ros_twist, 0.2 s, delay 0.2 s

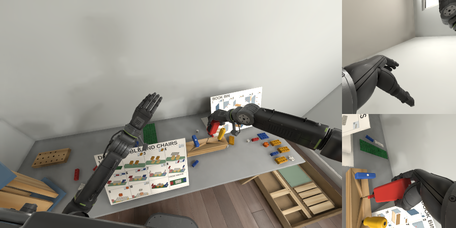R 573 -176 1027, 23 -8 -97, 50 86 5, 31, tips 4 22 102, 36 66 107, 8 65 108, -11 53 105, -23 56 92. L 492 120 1203, 97 -26 -6, 7 46 -89, 81, tips 13 11 103, 18 -89 104, 3 -90 105, -11 -90 102, -23 -85 87. Base. Camera 133 9 1549, 68 8 -73, 12 -99 0

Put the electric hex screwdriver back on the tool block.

right_twist: {linear: {x: -0.001, y: -0.003, z: -0.035}, angular: {x: 0.00, y: 0.00, z: 0.00}}
right_gripper: {position: 0.016}
right_thumb: {thumb_x: 0.000, thumb_y: 0.000, thumb_z: 0.000}
right_index: {index_x: 0.000, index_y: 0.000, index_z: 0.000}
right_middle: {middle_x: 0.000, middle_y: 0.000, middle_z: 0.000}
right_ring: {ring_x: 0.000, ring_y: 0.000, ring_z: 0.000}
right_little: {little_x: 0.000, little_y: 0.000, little_z: 0.000}
left_twist: {linear: {x: 0.000, y: 0.000, z: 0.000}, angular: {x: 0.00, y: 0.00, z: 0.00}}
left_gripper: {position: 0.081}
left_thumb: {thumb_x: 0.000, thumb_y: 0.000, thumb_z: 0.000}
left_index: {index_x: 0.000, index_y: 0.000, index_z: 0.000}
left_middle: {middle_x: 0.000, middle_y: 0.000, middle_z: 0.000}
left_ring: {ring_x: 0.000, ring_y: 0.000, ring_z: 0.000}
left_little: {little_x: 0.000, little_y: 0.000, little_z: 0.000}
cmd_vel: {linear: {x: 0.000, y: 0.000}, angular: {z: 0.00}}
